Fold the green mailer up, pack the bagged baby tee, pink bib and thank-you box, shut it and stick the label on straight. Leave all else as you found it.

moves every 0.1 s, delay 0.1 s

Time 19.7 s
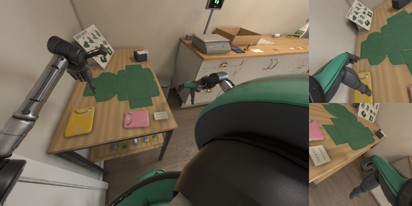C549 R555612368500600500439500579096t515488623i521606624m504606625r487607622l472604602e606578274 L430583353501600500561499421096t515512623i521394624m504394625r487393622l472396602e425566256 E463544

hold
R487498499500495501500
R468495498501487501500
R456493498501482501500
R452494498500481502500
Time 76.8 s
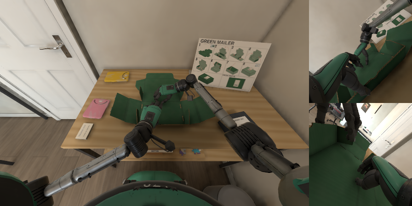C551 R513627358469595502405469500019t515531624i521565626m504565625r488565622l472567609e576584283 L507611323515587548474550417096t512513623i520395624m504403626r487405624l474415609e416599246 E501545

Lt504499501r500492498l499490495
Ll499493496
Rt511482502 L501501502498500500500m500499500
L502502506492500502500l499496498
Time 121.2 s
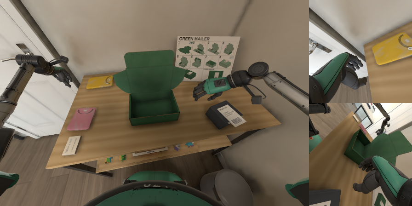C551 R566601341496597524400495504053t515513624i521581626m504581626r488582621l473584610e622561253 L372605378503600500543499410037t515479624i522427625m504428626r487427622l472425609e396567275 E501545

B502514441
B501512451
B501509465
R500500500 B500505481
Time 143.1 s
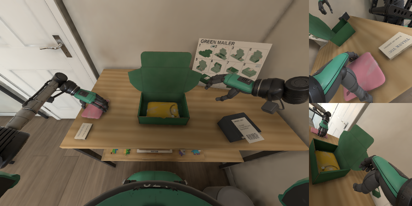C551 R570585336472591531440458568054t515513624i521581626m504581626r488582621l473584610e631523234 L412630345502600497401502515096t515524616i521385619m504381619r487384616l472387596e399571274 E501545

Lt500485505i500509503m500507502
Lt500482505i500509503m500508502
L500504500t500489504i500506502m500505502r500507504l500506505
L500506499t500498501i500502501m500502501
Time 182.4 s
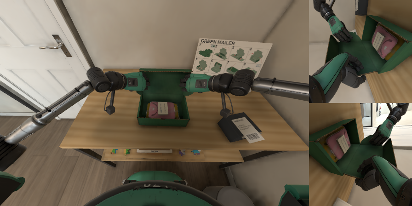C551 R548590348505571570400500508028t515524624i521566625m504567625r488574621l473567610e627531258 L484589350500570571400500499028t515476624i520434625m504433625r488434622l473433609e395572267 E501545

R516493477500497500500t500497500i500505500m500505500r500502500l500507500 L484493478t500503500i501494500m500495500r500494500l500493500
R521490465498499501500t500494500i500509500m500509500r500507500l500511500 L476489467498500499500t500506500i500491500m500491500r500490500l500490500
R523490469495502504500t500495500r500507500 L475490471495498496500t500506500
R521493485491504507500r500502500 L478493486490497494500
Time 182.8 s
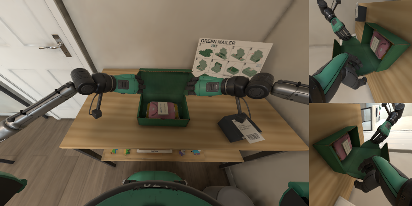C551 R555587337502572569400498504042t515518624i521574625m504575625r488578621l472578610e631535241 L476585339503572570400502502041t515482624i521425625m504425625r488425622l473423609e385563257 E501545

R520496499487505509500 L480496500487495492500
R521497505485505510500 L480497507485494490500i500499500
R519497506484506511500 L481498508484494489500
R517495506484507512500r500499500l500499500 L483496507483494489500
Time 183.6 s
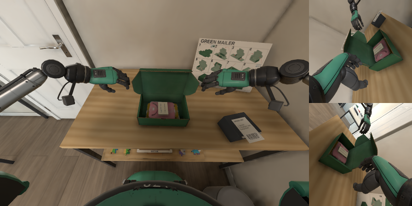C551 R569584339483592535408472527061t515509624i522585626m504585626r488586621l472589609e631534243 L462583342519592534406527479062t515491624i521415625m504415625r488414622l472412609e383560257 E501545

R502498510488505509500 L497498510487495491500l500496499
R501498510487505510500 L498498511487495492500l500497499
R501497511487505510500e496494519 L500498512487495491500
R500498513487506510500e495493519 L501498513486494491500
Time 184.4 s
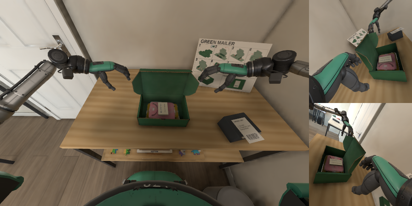C551 R569583348457590503425462555072t515503624i522590625m504590625r488590621l473591609e627532258 L463581351543590499421537451071t515497624i521410625m504410625r488410622l472408608e391566267 E501545

R498499513486506511500e493510517 L502498513486494490500
R499499513486506511500e493511516 L502499513485494490500
R499498513486506512500e493512514 L502498513485494490500
R498500513486506511500e493515513 L502501513485494490500
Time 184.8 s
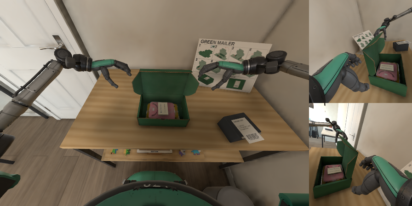C551 R568582353442581489437464568072t515503624i522590625m504590625r488590621l473591609e624537265 L465581356557580484432536436071t515497624i521410625m504410625r488410622l472408608e396568272 E501545

R499499513486506511500e492515513 L502499513486494490500
R499499512486506511500e492515511 L502499512486494490500
R499499509490504508500e493511509 L501499509489496493500
R499500504495502504500 L501500504495498497500
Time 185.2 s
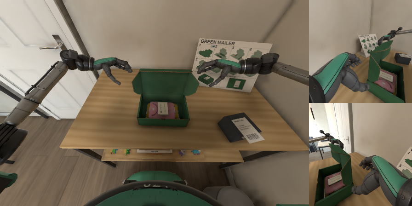C551 R567581358428567479448470580072t515503624i522590625m504590625r488590621l473591609e620543270 L466580361570566474443530424071t515497624i521410625m504410625r488410622l472408608e400569276 E501545

hold
R500500499
hold
hold
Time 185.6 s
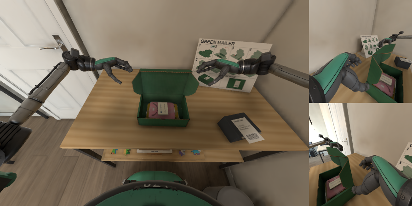C551 R567581359427565478450471582072t515503624i522590625m504590625r488590621l473591609e620543270 L466580362571565473444529422071t515497624i521410625m504410625r488410622l472408608e400569277 E501545

R481499496502497499500t500502500i499498500m500498500r500498500l500499500e499505501 L519499496502503501500t500499500r500502500l500502501
R462498492503494499500t500505500m500499500r500494500l500496500e497511502 L537498492503506501500t500494500i500502500m500501500r500506500l500506501
R457498492503495500500t500503500i500498500m500498500r500498500l500499500e497513500 L543497491503505500500t500497500m500502500r500501500l500502501
R462498493502499501500t500505500i500495500m500495500r500495500l499499499e498514498 L539498492502501499500t500495500i500505500m500505500r500504500l500504500
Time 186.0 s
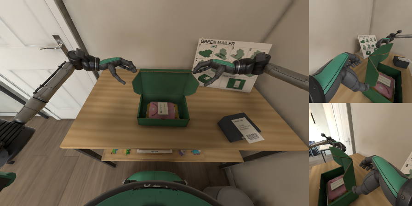C551 R556581357429566476445469578068t515506624i521588625m504589625r488587621l474585610e619547271 L476579359569566471440530426067t515494624i521411625m504411625r488413622l473412609e404571279 E501545

R467499494502504503500t500504500l499501499e501513493 L534500493502496497500t500496500i500505500m500505500l500503500
R473499494503508505500t500505500i500495500m500495500r500496500l499502499e504512488 L527501493502493495500t500495500i500505500m500505500r500504500l500503500
R484502489508506505500t501504500i500499500m500499500l499502498e506514483 L515503487507495494500i500501500m500501500l499500499
R494505482513501504500t501509500i500496500m500499500r500497500l499499498e507516478 L505505482514499495500t501492500i500503500m500501500r500505500l499501498
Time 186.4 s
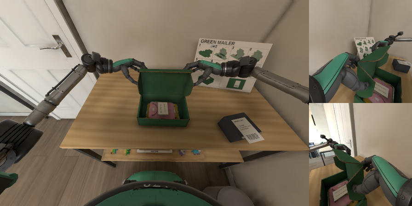C551 R543580354425564483452463579060t514509624i521584625m504584626r488583621l474583611e621553266 L489579356574564477445536424059t515491624i521417625m504417625r488417622l474418611e404575275 E501545

R499508480516498504500t501508500i500497500e506516477 L500508479517502496500
R500511480517497503500t500507500i500495500m500498500r500496500l499498499e503517480 L499510480517503496500t500493500i500504500m500502500r500504500l499502498
R500512481517497502500t500505500m500497500r500496500l500498500e501517481 L499512481516504497500t500494500i500504500m500503500r500503500l499502499
R500513482517497501500i500494500l500498500e500517482 L499513482516504498500i500505500m500503500r500503500
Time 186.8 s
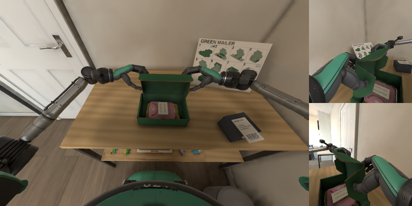C551 R542584347422563496451444567054t515514624i521583625m504582626r488579621l473581609e623559257 L489583349577563491447556437052t516485624i521418625m504418625r488421622l473420609e402582265 E501545

R500513483517496501500t499503500m500498500r500498500l500497500e499517483 L499513483517504498500t499497500r500503500l500502500
R500514483517496500500t499502500i500497500l500498500e497518484 L499513483517505499500t499499500i500503500
R501513484517496500500t499500500i501500500m500501500r500501500l500501500e496519484 L499513483517505499500t499500500i501500500m500499500r500499500l501500500
R501513484517496500500t500499500i500502500l500503500e494519484 L499513483517504499500t500501500i500498500r500497500l500498500
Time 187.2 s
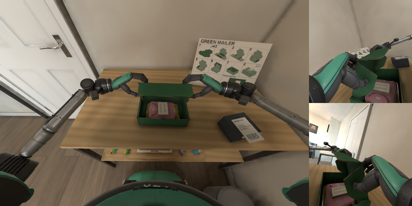C551 R542589340422562508448429548050t515515624i521581626m504580626r488576621l473578609e622566249 L489588342578562502445571456049t515484625i521419626m504420625r488425622l472422609e404588256 E501545

R500514484517496499500t501498500i500503500m500503500r500503500l500503500e493519484 L500514483516504500500t500501500i500498500m500497500r500497500l500497500
R500513484517496497500t501497500i500503500m500503500r500503500l500503500e493518484 L500513484517505502500t501502500i500498500m500497500r500497500l499497500
R501514483516496497500i500502500e492518485 L499514484517505502500t500503500i500498500m500497500r500497500l500497500
R501513485515496497500e492516486 L499513485515505502500m500499500l500498500
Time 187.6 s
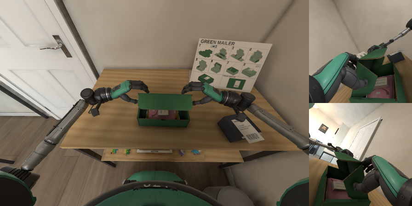C551 R542594333423561519444421526057t515513624i521585626m504583626r488580621l473582609e619574242 L488593335578561514442579479055t516486625i520416625m504417625r488421622l472419609e406592249 E501545

R500509491510497498500l500501500e494510492 L500508490509503501500i500499500
Re497504498 L500503497t501500500r500499500
Lt501500500
R500500500 Li501501500
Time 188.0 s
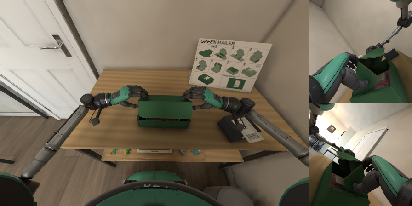C551 R542597330424560524441420514058t516512624i520586626m504584626r488580621l473583609e617577240 L488596332578560518441580489058t516489625i520414625m504416625r488419622l473418609e406593247 E501545

Rt500497500i500502500m500503500r500503500l500502500 L498497500500500501500t501503500i501498500m500497500r500497500l500497500
R500501498502498499500t500491500i500507500m500506500r500510500l500509499e496506500 L486485498499498502500t500511500i501492500m500492500r500488500l500488498
R500502497505495498500t500492500i501508500e492510501 L476473496497496503500t500518499i500486499m500487500r500484500l500485496
R500502497507494497500r500506500 L482475496495494505500t499513500i500491500l500490497
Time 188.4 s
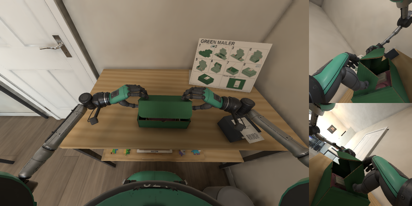C551 R542598329424560523441420511069t515506625i520591626m504588626r488587622l473590609e616579240 L484592332576562519439578487071t516496625i521408626m504411625r488411622l472409608e401589245 E501545

R500502497507494498500t500497500i501504500m500503500r500504500l500503499 L494482498494492507500t499505500i500497500
R502507498505496505500t500492500i501509499m500508500r500508500l500506498e487516501 L502487500493491508500
R502511499502498511500i501509499m500508500r500508500l499506498e478525498 L506486500492490509500t500498500i500501500
R501509500501500508500e483518498 L507485500492488510500i500501500
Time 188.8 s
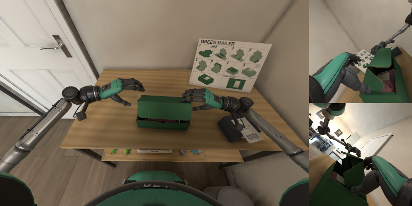C551 R543600329420556523443418501085t515499625i521602625m504595626r488595622l473596606e610585241 L481585331566572521433569472087t515505625i521402625m504403625r488402622l472402606e392579246 E501545

R500503500501500503500 L507485499492488510500
Ri500498501l500501500 L508486498492488509500
Rt500501500i500496501r500498500 L509487498492488508500
Rt500506501i500493502m500499500r500496500l501497501 L510489499492489508500
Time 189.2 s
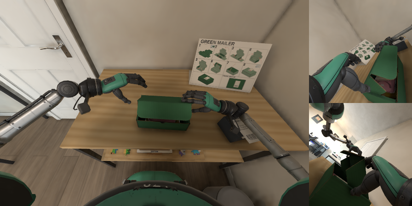C551 R543601329417551523448415500092t515495624i521606624m504598626r488598622l472599605e609587241 L484580331551583521431554452085t515503624i521403625m504403625r488402622l472402606e385567252 E501545

Rt500509501i500492502m500498500 L511491499492489509500
L514492499491488510500
Ri500493502m500498500r500499500l499501500 L517494498491487510500
Rt501506501i500493502m500498500r500498500 L522499496490486511500
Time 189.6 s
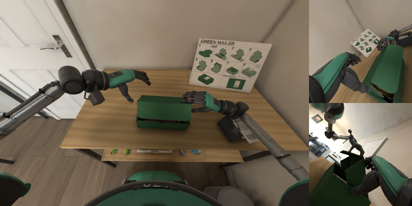C551 R543601329417551523447415500084t515501625i521602625m504596626r488595622l474593608e609587241 L489577330535592517434537435086t515503624i521403625m504403625r488402622l472402606e391570263 E501545

Rt501503500i500494501l499501500 L527504495490486511500
Rt501500500i501496501 L531507494491486511500
Rt501498500i501498500m500501500 L532510494491487511500
Rt500498500 L532511493491488511500
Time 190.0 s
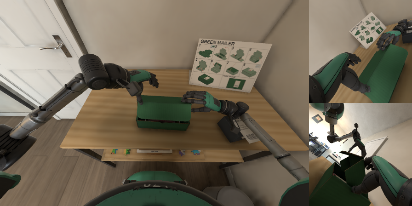C551 R543601329417551523447415500080t515503625i520600626m504595626r488593621l472594608e609587241 L500579328517598509445517418086t515503624i521403625m504403625r488402622l472402606e409575280 E501545

Rt500497500 L532511493491488511500e548498533
L532511493492488510500
L530510493493489510500
Rt501497499i500499500 L518506495495493506500
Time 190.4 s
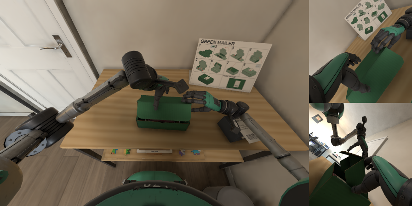C551 R543601329417551523447415500080t515503625i520600625m504596626r488593622l472594608e609586241 L513584324501600497460498408086t515503624i521403625m504403625r488402622l472402606e430574292 E501545

L506502498498498502500
Rt500496499
hold
hold
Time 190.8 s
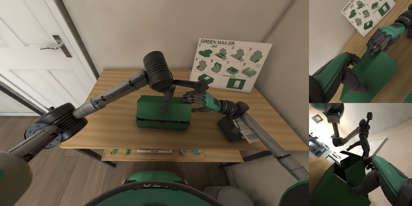C551 R543601329417551523447415500083t514500625i520600625m504596626r488593622l472594608e609587241 L516585323497600494464494407086t515503624i521403625m504403625r488402622l472402606e433573293 E501545

hold
L500500501
L500500501
hold
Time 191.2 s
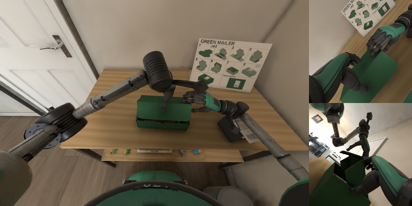C551 R543601329417551523447415500084t514499624i520601625m504596626r488593622l472594608e609587241 L516585324497600494463494407086t515503624i521403625m504403625r488402622l472402606e432573293 E501545

hold
R500497500
R499494499500500499500t501501501i501498501 L500500500
R495496494499502497500t501506501i501496501m500499500
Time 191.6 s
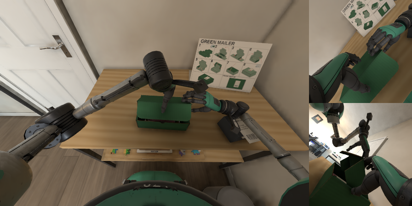C551 R543600329417552523447415500084t515499625i520600625m504596626r488593622l472594608e609586240 L516585324497600494463494407086t515503624i521403625m504403625r488402622l472402606e432573293 E501545

R491500490500504495500t501509501i501495501m500498500 L499501499t500502500i500498500m500498500r500498500l500498499
R494504492500503500500t500504501i501496501m500499500r500501500l500502499 L496509493502502499500
R498507496501501505500t500495500i500499501m500503500r500504500l500504498 L494516488504504498500t500497500i500503500m500504500r500502500l500502501
R499506499501501505500t500489499i500501500m500505500r500506500l500505498 L494514491507503497500t500495500i500505500r500504500l500504502
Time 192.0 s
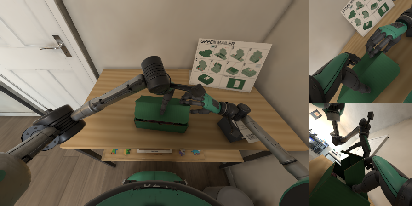C551 R541600326418552526447415502074t514508626i521599626m504595626r488594622l472595607e609587236 L515589321499600497461497408087t515504624i521402625m504402625r488401622l472401605e428576291 E501545

R499505500500500502500t501485498r500505500l500504498 L496508498509501496500i500505500m500505500
Rt502482498 L498506501510501496500t499500500i499500500m500501500r500505500l500505502
Rt502480497 L498506502510500496500t499496500i500501500m500501500r500506500
Rt503477496 L498506502510500495500t500493501i500502500l500503501
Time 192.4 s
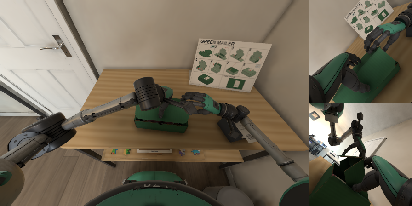C551 R541600326418550526448414502076t513508627i521599626m504599626r488599622l472599605e609587236 L514591321505599512460513409080t515501624i521406625m504407625r488408622l473407608e422578286 E501545

Rt503474494l500499500 L498506502510500495500t500492501i500504500m500502500r500503500
Rt504472493 L498506502509500496500t500493500i500504500m500503500r500503500l500503501
Rt504471493l500501500 L498505503509500496500t500494500m500503500r500503500
Rt505469492 L499505504509500496500t500495500i500503500m500503500r500504500l500503501
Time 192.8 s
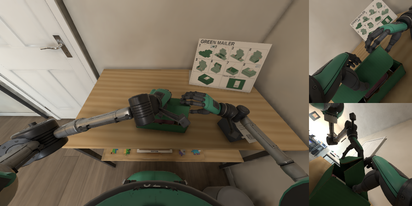C551 R541600326418550526448414501079t513506626i521599625m504599626r488599622l472599605e609587236 L514593322511596525461528412069t516494625i521411625m504409625r488412622l473411609e417580282 E501545

Rt505468491 L499505504509500496500t500494500i500504500m500504500r500504500l500504500
Rt505467490 L498505503509500496500i500504500m500504500r500504500
Rt506465489 L498505504509500496500t499494500i500504500m500504500r500503500l500503500e489501491
L499505504509500497500t499494500i500504500m500504500r500504500l500503500
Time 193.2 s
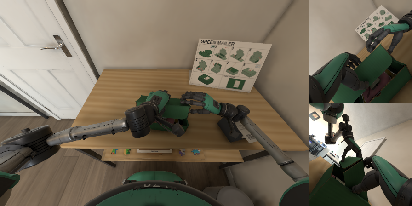C551 R541599326418550527448414501081t513504626i521599625m504599626r488599622l472600605e609587237 L513595323517591538463541417060t516490625i521415625m504414625r488417622l473415609e413581277 E501545

Rt507466489 L499505504508500497500t499494500i500504500m500504500r500504500l500504500
L499504504505500498500t499494499i500504500m500504500r500504500l500504500
Rt508466489 Li500504500r500503500l499503500
L501502503t499495500i500506500m500503500r500503500l500503500
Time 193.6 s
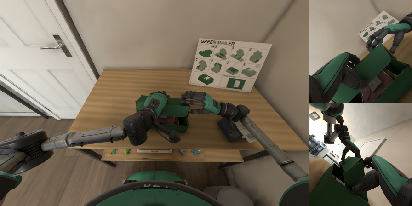C551 R541599326418550527448414501081t514503626i521599625m504599626r488599622l473600605e609587237 L513595324520587545464549420053t516486624i521417625m504419625r488422622l473420609e410582275 E501545

Rt508466489 Lt499494500m500503500r500503500l500503500
hold
Rt509465488 Lr500502500l500502500
Lt500497500i500504500
L500504500500500500500t500495500i500505500
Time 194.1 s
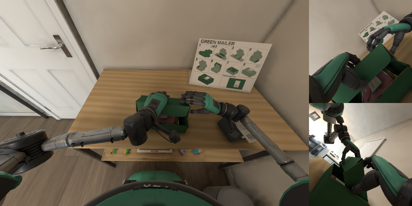C551 R541599326417550527449414501082t514503626i521599625m504599626r488599622l473600605e609587237 L513595324520587545465549420051t516486625i521418626m504421625r488425622l473424609e411582275 E501545

Rt509466488 L497511494504502498500t500494499
Rt510466488 L495518488506503497500i500506499
Rt510466488 L495522486506502497500m500502499
Rt510467489 L497521487502501499500m500503500r500501499
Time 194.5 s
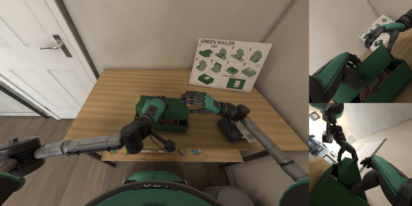C551 R541599326417550527449414501082t515503626i521599625m504599626r488599622l473600605e609587236 L511601320524583551465556425049t517484624i521419625m504420625r488425622l473424609e406583268 E501545

Rt510469489 L500514490493500503500m500502500
Rt510470490 L501506493486500507500t499498500i500504500e507497512
Rt511470490 L502502494483500508500t499500500i500502500e510495518
Rt511471490 L502502494482500509500t499496500i500505500m500504499r500502500l500502500
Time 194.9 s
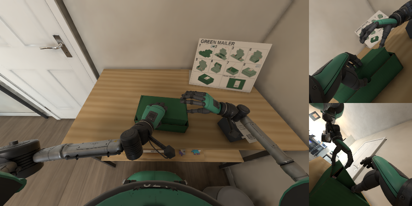C551 R541599326418550527448414501081t516504626i521599625m504599626r488599622l473600605e609587236 L511605315518591537461541418046t516482624i521421625m504420625r488426621l473424609e407583270 E501545

Rt511471491 L501505493482501509500
Rt511472492 L500509494482501509500t499502500i500501500m500502500r500496500l500496500
Rt511473492 L499512495482500509500
Rt511475493 L500512496485500507500
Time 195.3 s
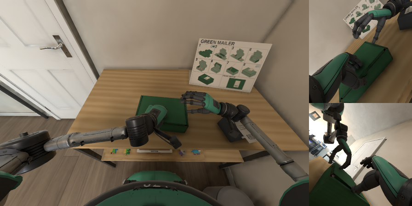C551 R541599326418550527448414501080t516504626i521599625m504599626r488599622l473600605e609587236 L510608311506599512457513411044t515482624i521423625m504422625r488424621l473421609e413583276 E501545

Rt512476493 L500507498491500504500m500501500
Rt512477493 Lm500502501
R499508499t514477494 Li500501501
Rt512478494 Lm500504501
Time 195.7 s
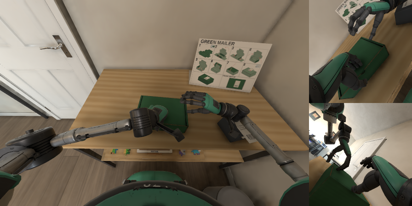C551 R541600326418550527448415501080t517505625i521599625m504599626r488599622l473600605e609587237 L510609311503600505456506410046t515483624i521422625m504421625r488423621l473420609e415583277 E501545

R502503498t503491498i500497500m500497500r500496500l500497501 L500502500499501501500t500496500i500503500r500503500l500503500
R513490494t499500499i500491500m500491500r500491500l500492503e502499491 L501489503499504501500i500506500m500506500r500504500l500505500
R525479490498501501500t497507500i500489500m500489500r500488500l500492503e504496482 L502478507499507501500t500496501r500504500
R532480483499505502500t496512501i500489500m500488500r500488500l500493503e501497471 L502479511499511500500t500499500i500501500m500501499
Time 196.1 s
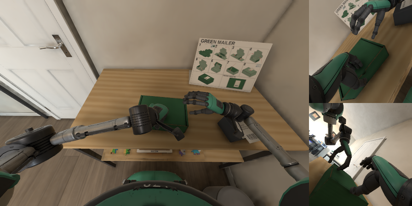C551 R546595324418551526448415503072t517504624i521591626m504591626r488590622l473593607e610586232 L510604312502600504451505413037t515479624i521428626m504426626r488426621l473425609e415580279 E501545

R534491475499507503500t498511500i500489500m500488500r500488500l500491502e495501460 L502489513499515501500t501494499i500503499m500502499
R536500470498509504500t499509500i500489500m500488500r500488500l500487501e487505455 L502494514499517501500t500499500i500501500m500501500
R537504469498510504500t500509500i500489500m500488500r500488500l500488500e485502454 L503495515500517500500t500496499i500503499m500502500
R536505469498511504500t500509500i500490500m500494500r500495500l500490499e486497456 L503495516500517500500t500502500i500499500
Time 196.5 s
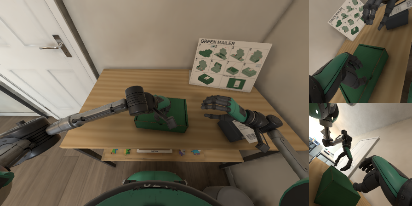C551 R561593313420547536453412511044t515517625i520576626m504575626r488575622l473578609e606586214 L512601318501600503432503427033t515476624i521430625m504428625r488427621l473425609e413575283 E501545

R535505469498511505500t500504500m500494500r500496500l500496500e479501461 L503495516500517500500
R536505468498510505500t500504500l500497500e474503466 L503495516500517500500t500502501
R536505468498510504500t500502499i500498499m500498499r500498500 L502495516499518500500
R535505468497510504500t500502500i501500500 L503495516499518500500
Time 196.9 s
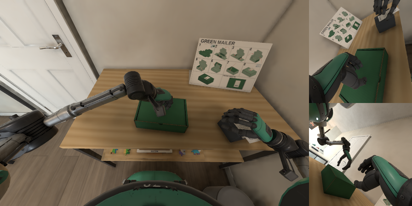C551 R577595300424544548461410520032t515523625i520569625m504570625r488571622l473573609e597586198 L513599324501600502415502447034t515478624i521429625m504428625r488427621l473425609e413571286 E501545

R535506469498510504500t500501500e475501478 L503496516500517500500
R535506469498510504500e476502483 L503496515500517501500
R534507471498510505500m500500501e481501486 L503495515500517501500
R534511475498511505500e481505493 L503495516500518500500
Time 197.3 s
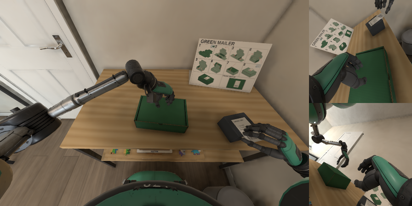C551 R592597287430541558470409529032t515524625i521570626m504570625r488570622l473573609e588586189 L514597331500600501404501471034t515478625i521429625m504428625r488427621l473425609e417568290 E501545

R533516481498512505500e483508499 L503496516500518500500
R532522488498512505500 L502495516500517501500
R532528494498513505500 L503496515499517501500
R531532499497513505500e491516517 L503495516499518501500
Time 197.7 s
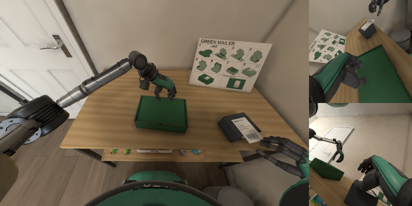C551 R607606282438538569483408536032t515524625i521570626m504570626r488570622l473573609e583589190 L515595338500600500400500497034t515478625i521429625m504428625r488427621l473425609e423565295 E501545

R526530501497512505500 L503496514500516500500
R514518502
L500499502500502500500
hold
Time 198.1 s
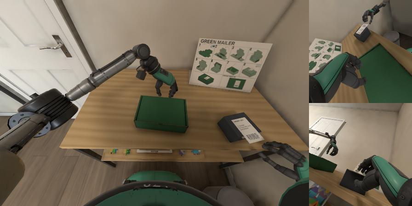C551 R614614283444537574491409539032t515524625i521570626m504570626r488570622l473573609e581593195 L516594341500600500401500512034t515478625i521429625m504428625r488427621l473425609e428563297 E501545

hold
R500500500500501500500
Rt500502500i500498500m500498500r500499500l500499500
R499498507500500500500i500499500m500499500r500495500l500494500
